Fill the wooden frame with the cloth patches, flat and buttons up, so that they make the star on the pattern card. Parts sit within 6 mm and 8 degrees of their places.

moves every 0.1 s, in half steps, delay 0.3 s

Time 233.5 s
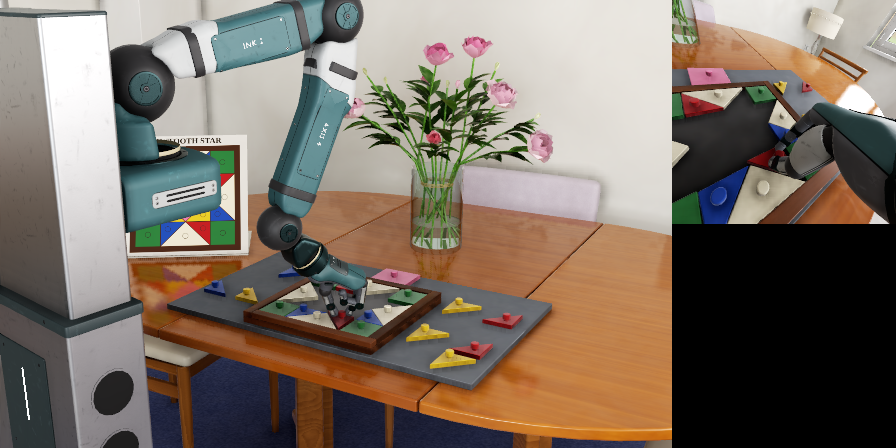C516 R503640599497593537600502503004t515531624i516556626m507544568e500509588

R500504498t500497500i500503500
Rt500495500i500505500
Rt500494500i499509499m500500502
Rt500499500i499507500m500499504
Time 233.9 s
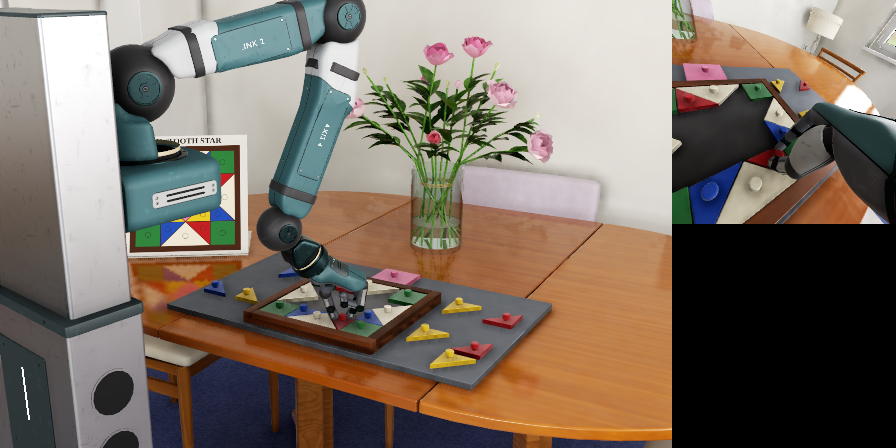C516 R503640598497594535600502503006t515530624i516558626m507544568e500509587

Rt500502500i499504500m500499505
R502494500
R510474497498500498500
R527460488494498497500m499500502
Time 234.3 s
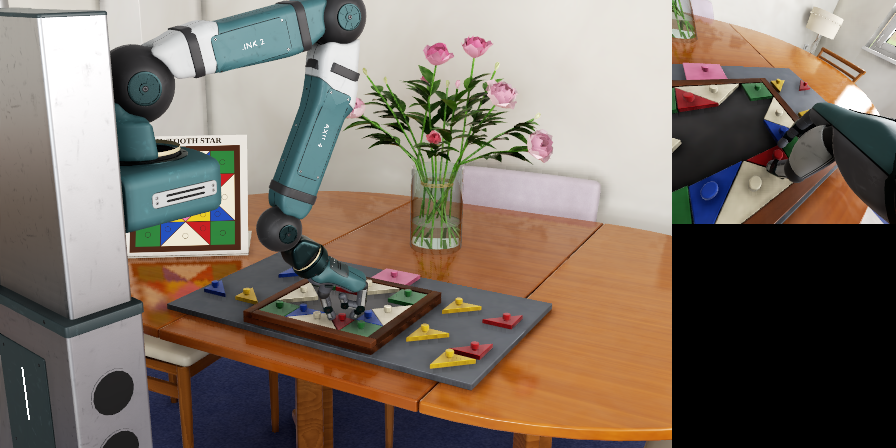C516 R503640598497594535600502503013t515527624i515566626m507543571e500509587

R559462474483494494500i500499500
R590474462477490493500
R609486455473488494500
R615492452471486494500
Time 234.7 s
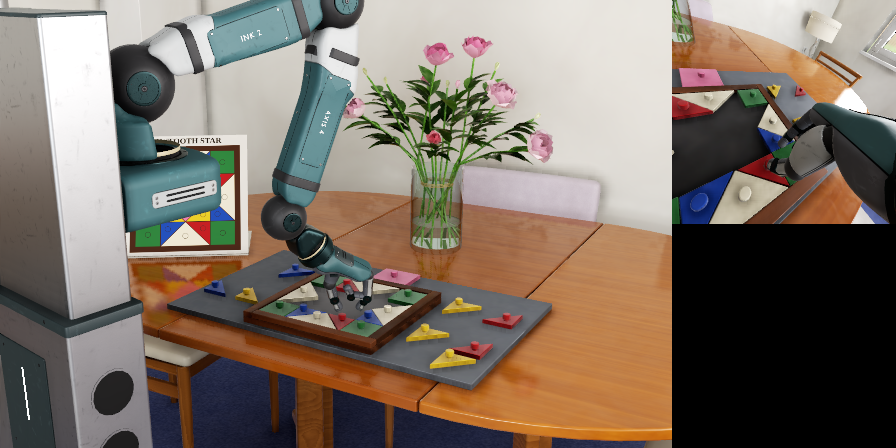C516 R509633595499595530600500505011t515528624i515566626m506543574e499500582

R616496450469482494500
R614500448469480494500
R614504448471480496500
R607508453473480496500
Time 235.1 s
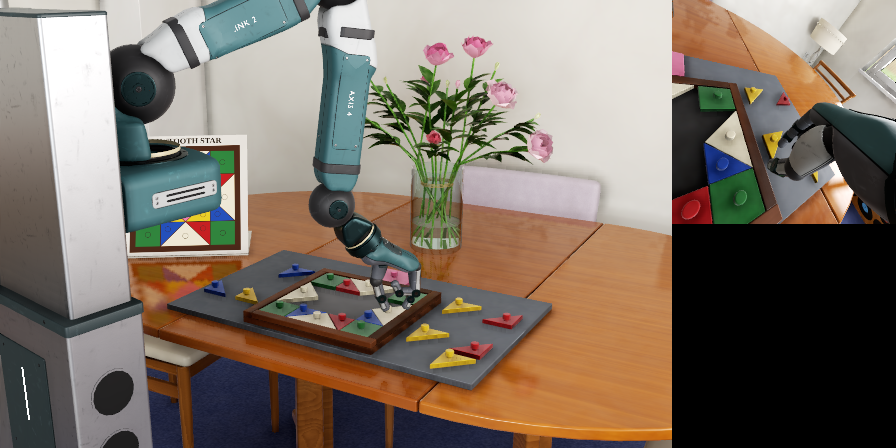C516 R532631585501599510599498516011t515528624i515565626m506543574e501493571

R589514460477480497500
R566522469482484498500
R538526481
R515524490496498499500
